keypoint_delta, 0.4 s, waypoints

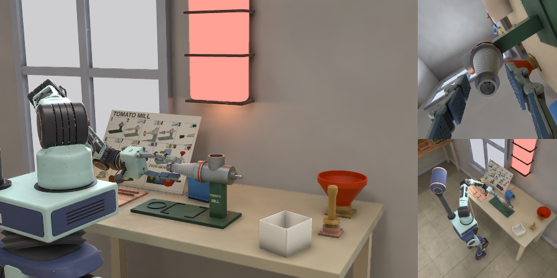R -127 428 1647, 88 1 -47, 13 95 27, 55. Base. Camera 573, 0 20 98, 100 1 0

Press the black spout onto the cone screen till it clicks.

R418480536510527505495525513 B500500500
